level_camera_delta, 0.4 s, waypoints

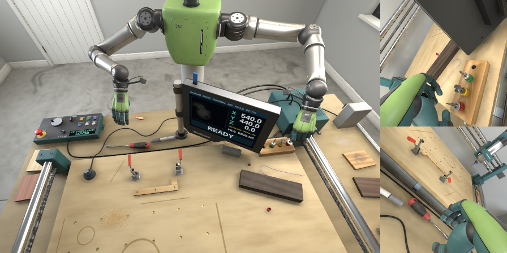R -323 742 629, -13 99 -7, 12 -5 -99, 46, tips 15 16 124, 21 77 125, 4 77 125, -12 78 122, -27 80 110. L 464 723 498, 13 99 -6, 49 -1 87, 19, tips 17 -23 106, 17 -71 107, 6 -43 74, -10 -40 66, -21 -40 59. Camera 884, -1 79 61, 100 1 0

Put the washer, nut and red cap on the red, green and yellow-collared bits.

R500499500500500498501t500500500i500501500m500500500r500500500l500499500 L500486500501501500501t500500500i500500500m500500500r500500499l499500500
